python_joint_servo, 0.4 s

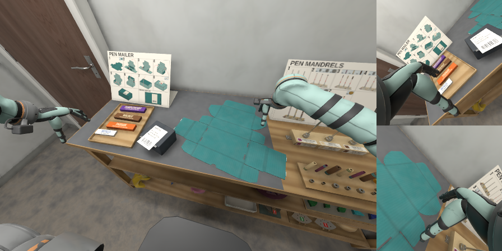R joints 77 51 -59 89 83 -94 86, 616 -185 956, -8 -2 -100, 99 -9 -8, 81, tips 13 -10 103, 18 89 104, 3 90 105. L joints -30 71 58 125 111 -93 41, 327 482 1034, 0 0 -100, -100 0 0, 81, tips 13 10 103, 18 -89 104, 3 -89 105. Torso joints 230. Base. Camera 148 22 1353, 65 19 -74, 24 -97 -3
right.servo_j([1.342, 0.897, -1.021, 1.550, 1.441, -1.633, 1.493])
right.gripper.move(0.081)
right.move_thumb(0.013, -0.010, 0.103)
right.move_index(0.018, 0.089, 0.104)
right.move_middle(0.003, 0.090, 0.105)
left.servo_j([-0.524, 1.233, 1.021, 2.188, 1.946, -1.627, 0.710])
left.gripper.move(0.081)
left.move_thumb(0.013, 0.010, 0.103)
left.move_index(0.018, -0.089, 0.104)
left.move_middle(0.003, -0.089, 0.105)
torso.move(0.230)
base.move(0.000, 0.000, 0.000)

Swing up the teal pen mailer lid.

right.servo_j([1.319, 0.909, -0.975, 1.489, 1.659, -1.894, 1.605])
left.servo_j([-0.524, 1.234, 1.023, 2.188, 1.948, -1.628, 0.710])
